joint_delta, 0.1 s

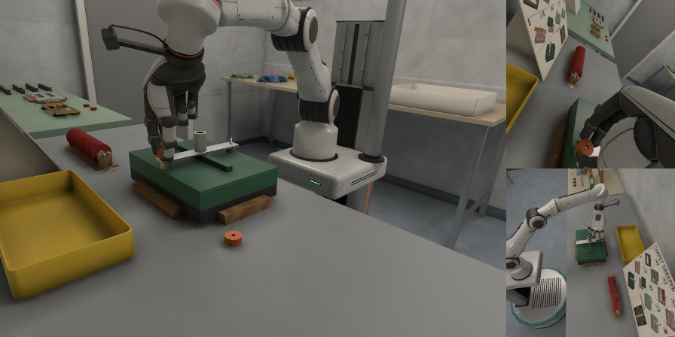R joints -19 45 47 -86 141 67, 692 96 936, 0 0 -100, -29 -96 0, 22, tips 21 43 176, 34 87 178, 9 87 178, -14 57 94, -30 56 84. Torso joints 362. Camera 1016 686 1145, -65 -67 -35, -73 68 4

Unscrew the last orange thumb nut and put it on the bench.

R500486521524464508484t501511497i499494498m500495499r500500496l501500496
